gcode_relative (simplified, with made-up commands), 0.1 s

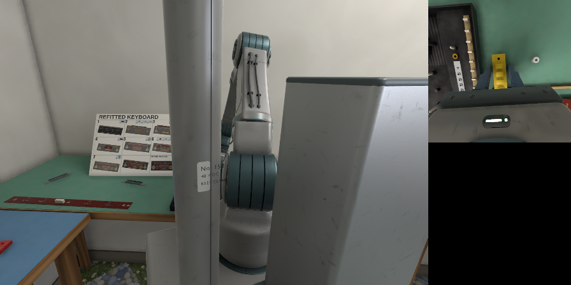R 538 -83 19, 10 27 -96, 93 -36 0, 40. Base. Camera -277 202 445, 90 -32 -30, -34 -94 1

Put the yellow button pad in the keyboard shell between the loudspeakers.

G91 G1 X0.0 Y0.4 Z0.4 A0.0 B0.1 C-0.5 S0.0
